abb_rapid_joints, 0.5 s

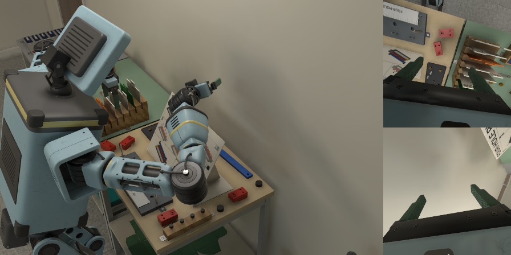R joints 113 55 -76 122 52 -42 23, 560 -124 445, 77 58 -27, -63 65 -42, 110. L joints 108 72 -80 135 96 -95 63, 343 300 240, 0 -2 -100, -1 100 -2, 110. Torso joints 455. Base. Camera -168 -1279 1280, 40 69 -60, 85 -53 -4
T_ROB_R: MoveAbsJ [112.9,55.5,-76.1,122.0,51.7,-41.6,22.7], vmax, fine, tool0;
T_ROB_R: g_MoveTo 110.0;
T_ROB_L: MoveAbsJ [108.5,72.4,-80.2,134.7,95.5,-95.2,63.1], vmax, fine, tool0;
T_ROB_L: g_MoveTo 110.0;
Set_torso [455.2];
Set_base [0.0,0.0,0.0];

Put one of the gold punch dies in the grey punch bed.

T_ROB_R: MoveAbsJ [110.5,62.5,-77.7,127.8,71.7,-66.6,41.6], vmax, fine, tool0;
T_ROB_L: MoveAbsJ [108.2,72.4,-80.4,134.6,95.3,-95.0,63.0], vmax, fine, tool0;
Set_torso [456.6];
Set_base [-0.1,-0.1,0.0];
